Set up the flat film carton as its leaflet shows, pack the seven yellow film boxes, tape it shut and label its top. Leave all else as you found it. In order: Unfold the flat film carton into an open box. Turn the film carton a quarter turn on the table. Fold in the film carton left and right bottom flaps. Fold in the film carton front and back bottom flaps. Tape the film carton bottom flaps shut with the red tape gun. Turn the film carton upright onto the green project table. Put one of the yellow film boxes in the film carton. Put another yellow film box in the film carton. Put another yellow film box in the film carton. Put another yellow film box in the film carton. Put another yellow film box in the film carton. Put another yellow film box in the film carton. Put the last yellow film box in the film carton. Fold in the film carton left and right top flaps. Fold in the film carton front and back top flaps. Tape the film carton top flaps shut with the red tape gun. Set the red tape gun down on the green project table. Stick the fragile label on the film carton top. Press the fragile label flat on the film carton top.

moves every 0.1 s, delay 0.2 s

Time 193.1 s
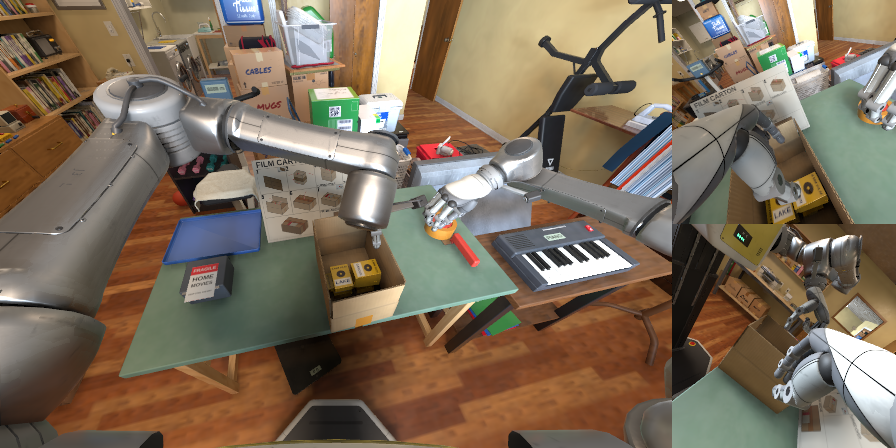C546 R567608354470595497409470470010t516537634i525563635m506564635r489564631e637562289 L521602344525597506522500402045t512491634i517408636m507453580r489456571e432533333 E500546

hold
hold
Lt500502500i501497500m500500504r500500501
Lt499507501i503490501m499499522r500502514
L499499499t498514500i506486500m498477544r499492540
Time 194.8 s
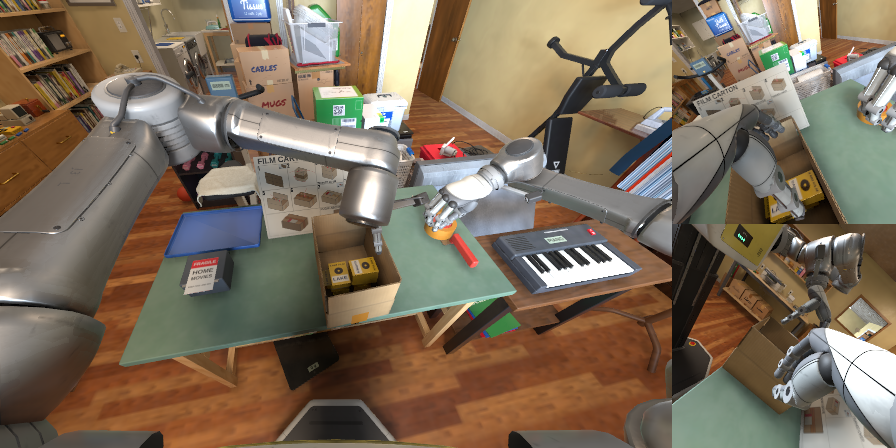C546 R568608353470595497409471470010t516537634i525563635m506564635r489564631e639561288 L522602343526597505522500402104t509510633i525388634m506388635r489387631e434532332 E500546

B471442532
B471442532
B473445530
B476451527
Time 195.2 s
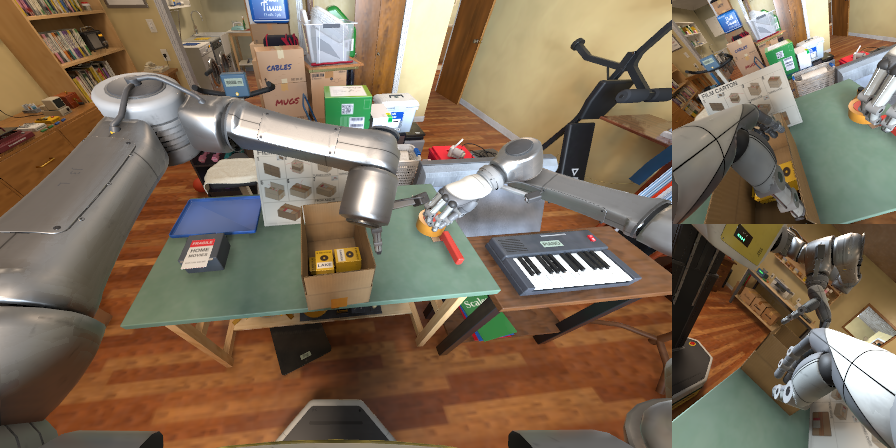C546 R567608353470595497409470470010t516537634i525563635m506564635r489564631e637562289 L521602344525597506522500402104t509510633i525388634m506388635r489387631e432532333 E500546

B480460522
B486471516
B492484508
hold
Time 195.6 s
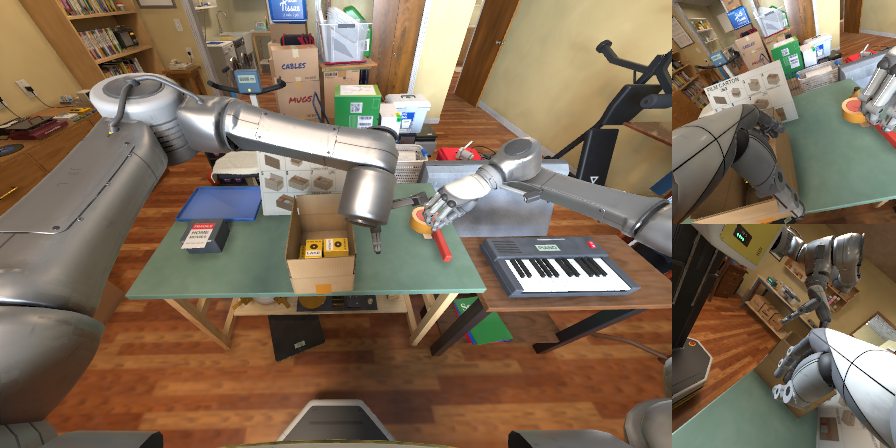C546 R566608354470595497409470470010t516537634i525563635m506564635r489564631e636562290 L520602344525597506522500402104t509510633i525388634m506388635r489387631e430533333 E500546

hold
hold
hold
hold
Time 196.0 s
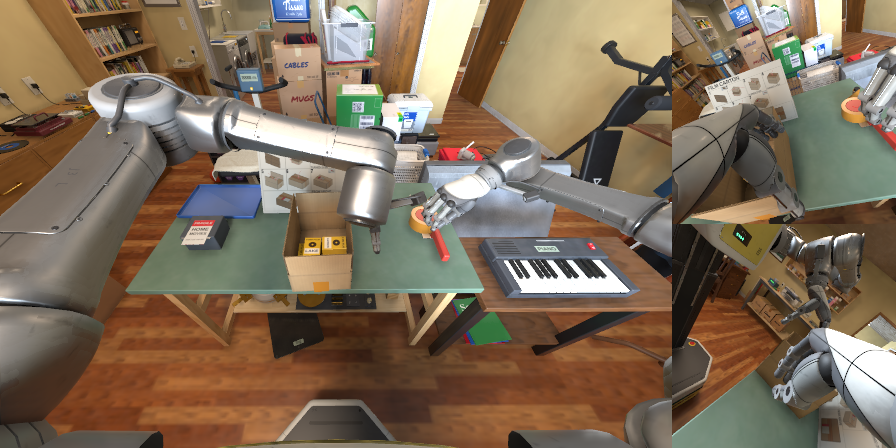C546 R567608354470595497409471470010t516537634i525563635m506564635r489564631e638562289 L521602344525597505522500402104t509510633i525388634m506388635r489387631e432532332 E500546

hold
hold
hold
L496499501497496497500t500497501i500505501m500501500r500502500
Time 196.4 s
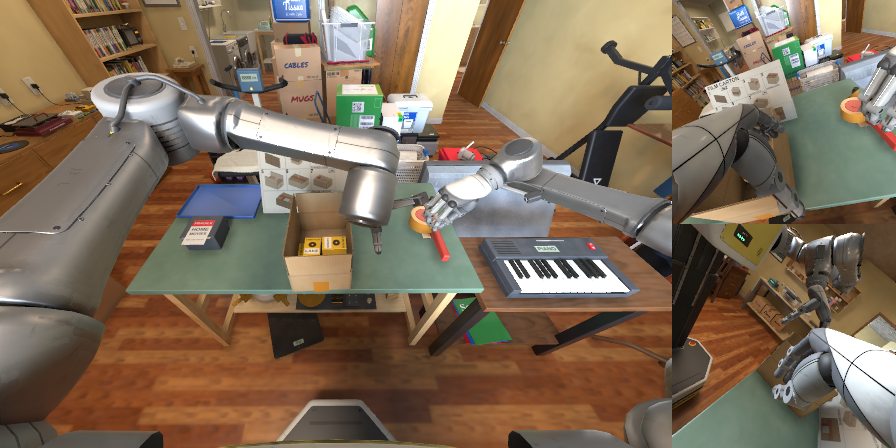C546 R567608353470595497409470470010t516537634i525563635m506564635r489564631e637562289 L521602344525597506522500402104t509510633i525388634m506388635r489387631e432532333 E500546

L494498502493491494500t501493501i500508501m500505500r500506500
L490497504488486491500t502490501i500511501m500508500r500509500
L488496506485482489500t502490500i500511500m500510500r500510500
L486497506484479488500t501491500i500510500m500511500r500510500
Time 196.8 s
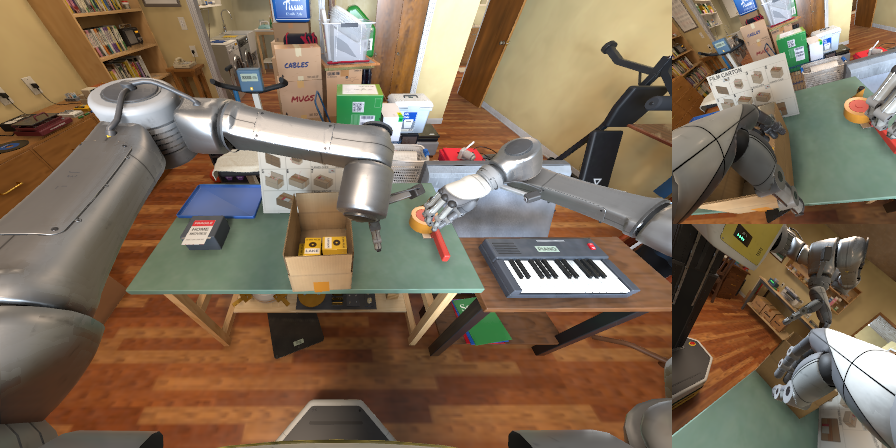C546 R567608353470595497409470470010t516537634i525563635m506564635r489564631e637561289 L520601345532595500532489406092t510503634i525396636m506392635r489393631e428535333 E500546

L486497506484477487500t501492500i500510500m500511500r500511500
L486497505484477488500t502491500i500510500m500511500r500511500
L487498505484477489500t501491500i500510500m500511500r500511500
L487498505484476489500t501491500i500504500m500506500r500505500
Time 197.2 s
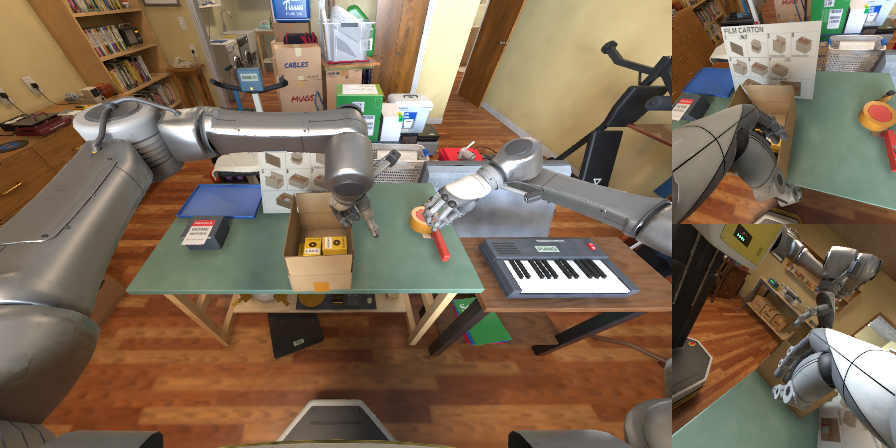C546 R567608353470595497409470470010t516537634i525563635m506564635r489564631e638561288 L515600347549587492555461426067t512492634i525410636m506406635r489407631e419542332 E500546

L487499505484475490500t500498500i500503500m500505500r500505500
L487499504484475490500t500498500m500504500
L487499504484475491500t500501500i500501500m500501500r500503500
L487499503484475491500t500492499i500505499m500502499
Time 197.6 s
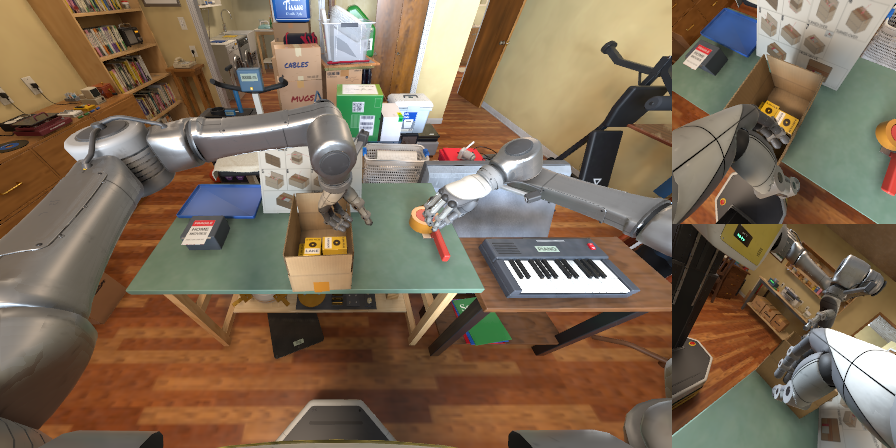C546 R567608353470595497409470470010t516537634i525563635m506564635r489564631e638561288 L511599350564576493568439460054t513485634i525415636m506414636r489414631e412548330 E500546

L488499503483474492500t500499500i500501500m500501500
L488500503483473493500t500498500i500501500
L488500503483473493500t500501500i500498500
L488500503484474494500
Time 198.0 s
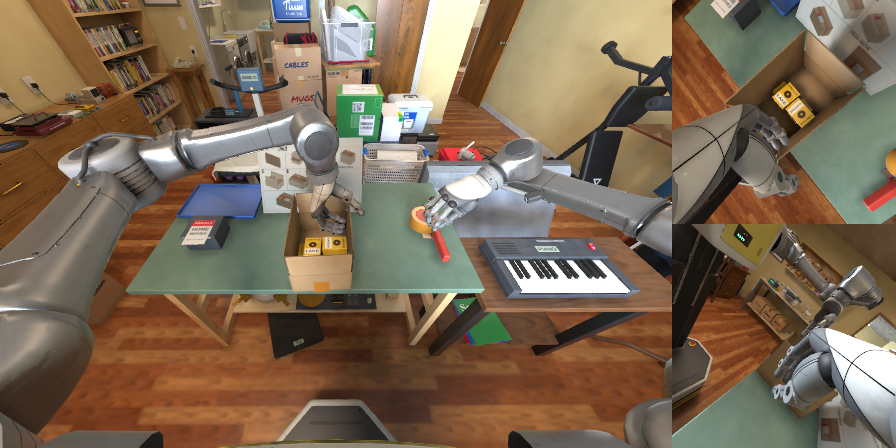C546 R567608353470595497409470470010t516537634i525563635m506564635r489564631e638561288 L507599352573568502568427503049t513482634i525417635m506416635r489415631e407554328 E500546

L488500503483474494500
L489500503483473494500
L489500503482473495500
L489500503482473496500
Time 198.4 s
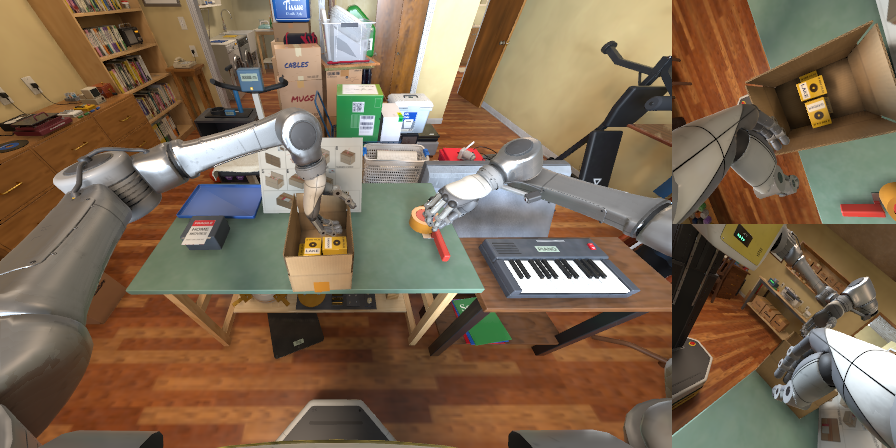C546 R567608353470595497409470470010t516537634i525563635m506564635r489564631e638561288 L502599354576564515552427545050t513482634i525416635m506416635r489415631e402559326 E500546

L490500503482473496500
L490500503482473496500
L489500504482474496500
L489501504481474497500
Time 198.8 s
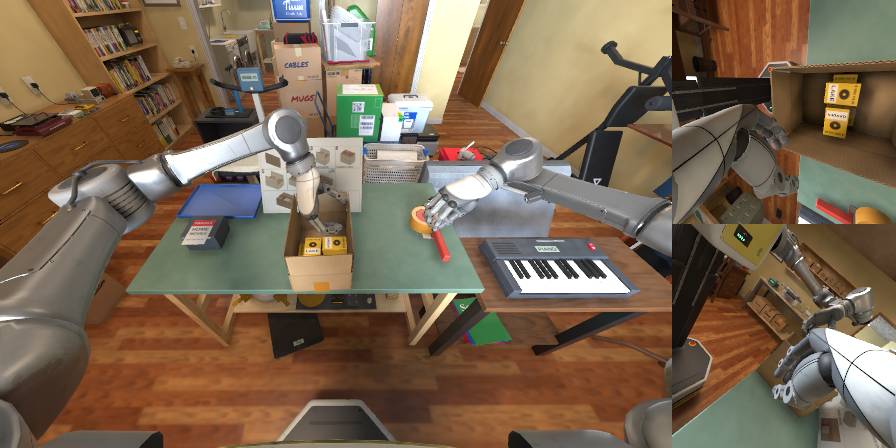C546 R568608353470595497409470470010t516537634i525563635m506564635r489564631e638561288 L498599356570565527524442578050t513482634i525416635m506416635r489415631e399564323 E500546

L490501504481474497500
R497499499 L491501504481474497500
R492499500500501500500 L490500504480474497500
R478499503499502502500 L490501504480474497500
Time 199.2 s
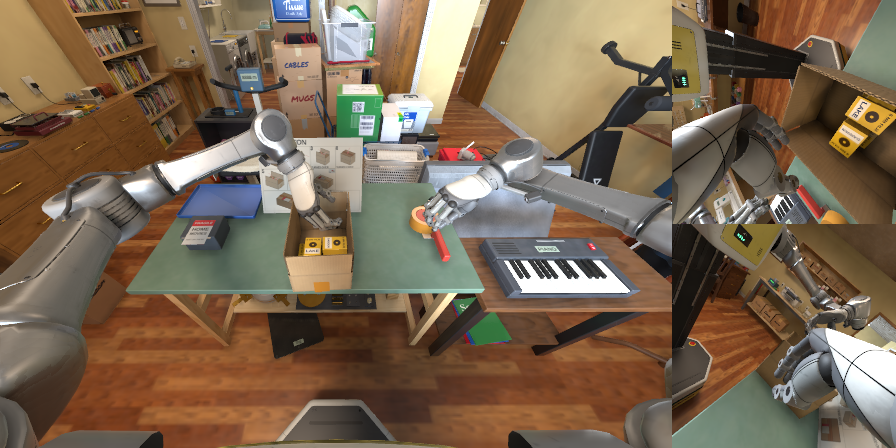C546 R567608353470595497409470470010t516537634i525563635m506564635r489564631e638562288 L494600359561571534489465593050t513482634i525416635m506416635r489415631e395568320 E500546

R464499507499504503500 L490501505480475497500
R453499509498505503500 L490502505480475497500
R449499510498506503500 L490502505479475497500
R448499510499506504500 L490502505479475497500
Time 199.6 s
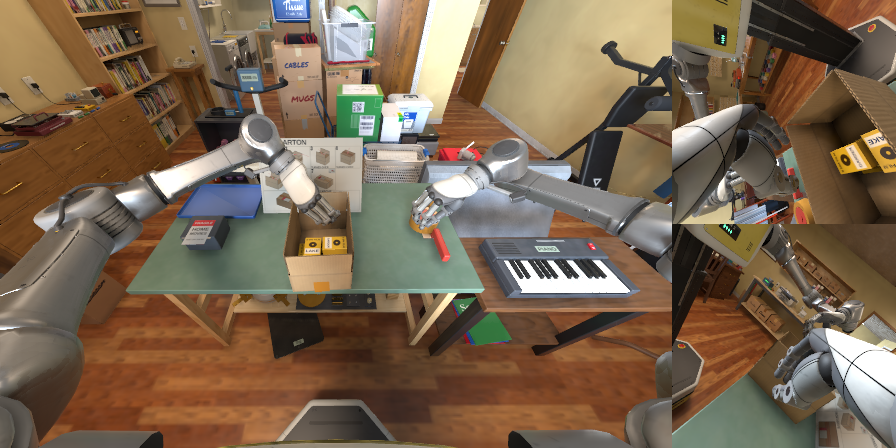C546 R555608356467594497409467475010t516537634i525563635m506564635r489564631e634565294 L490601361551580532454494589050t513482634i525416635m506416635r489415631e391572317 E500546

R448498510499506504500 L490502505479476497500
R449499509499506504500 L490502505479476497500
R448499509499506504500 L490503506478476496500
R448499510499506504500 L489503506478476496500
